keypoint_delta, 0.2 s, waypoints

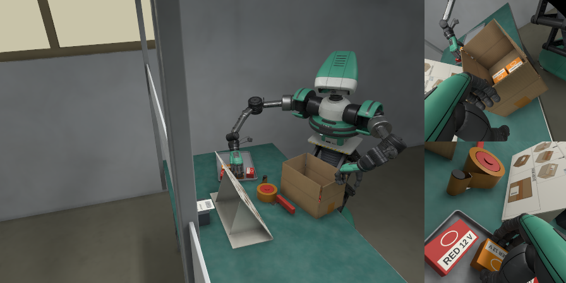R 120 987 1530, 5 100 0, 10 0 -100, 43, tips 16 16 124, 21 74 126, 4 74 126, -13 72 122, -27 75 109. L 572 803 1120, -1 100 0, 51 0 -86, 40, tips 15 -19 124, 21 -74 126, 4 -74 125, -12 -75 121, -27 -77 110. Base. Camera 1021, -2 45 89, 100 5 0

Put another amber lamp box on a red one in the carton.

R500500500502500483498500517t500517497i500493498m500497498r500500500l500496500 L500500500502500496498500504t500500500i500500500m500499500l500500500
